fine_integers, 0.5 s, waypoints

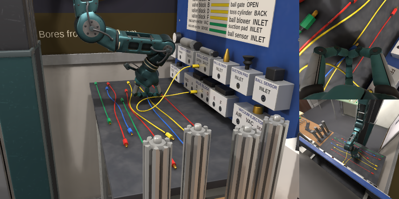R 318 123 21, 14 51 -85, 95 19 26, 2, tips 0 -11 136, 5 3 132, -9 5 136. Base. Camera 55 -895 375, 25 91 -34, 97 -26 1
31816,12267,2119,-17268,-22513,-7459,154,0,-1057,13581,529,306,13234,-913,527,13607,0,0,0

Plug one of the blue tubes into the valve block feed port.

31937,12309,3884,-19195,-21269,-8124,0,0,115,12831,-445,-258,12535,646,-378,12411,6,0,1
